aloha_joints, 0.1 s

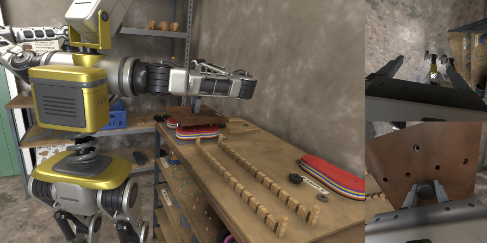R joints 79 69 -73 112 89 -98 102, 399 -316 133, 0 0 -100, 86 50 0, 39. L joints 130 68 -110 124 -68 97 -125, 331 269 235, 0 0 -100, 0 -100 0, 110. Torso joints 429. Base. Camera -613 -384 439, 93 11 -35, 15 -99 7
[2.276, 1.192, -1.911, 2.169, -1.183, 1.693, -2.184, 1.00, 1.379, 1.204, -1.277, 1.952, 1.548, -1.703, 1.780, 0.36, 0.429, 0.000, 0.000, 0.000]

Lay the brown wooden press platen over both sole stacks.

[2.276, 1.194, -1.911, 2.170, -1.184, 1.694, -2.185, 1.00, 1.374, 1.204, -1.276, 1.951, 1.553, -1.699, 1.787, 0.27, 0.429, 0.000, 0.000, 0.000]
